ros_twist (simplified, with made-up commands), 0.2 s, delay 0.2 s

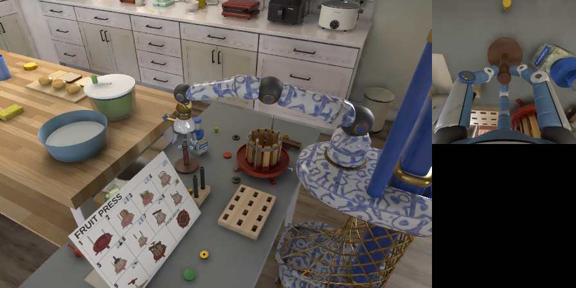R 681 199 900, 4 3 -100, -45 -89 -4, 22, tips 0 -19 147, 17 10 147, -16 9 148. Base. Camera 73 1051 1703, 38 -70 -61, -89 -47 -1

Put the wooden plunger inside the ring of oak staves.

twist: {linear: {x: 0.000, y: 0.000, z: 0.000}, angular: {x: 0.00, y: 0.00, z: 0.00}}
gripper: {position: 0.004}
thumb: {thumb_x: 0.000, thumb_y: 0.042, thumb_z: -0.024}
index: {index_x: -0.046, index_y: -0.029, index_z: -0.035}
middle: {middle_x: 0.048, middle_y: -0.025, middle_z: -0.039}
cmd_vel: {linear: {x: 0.000, y: 0.000}, angular: {z: 0.00}}
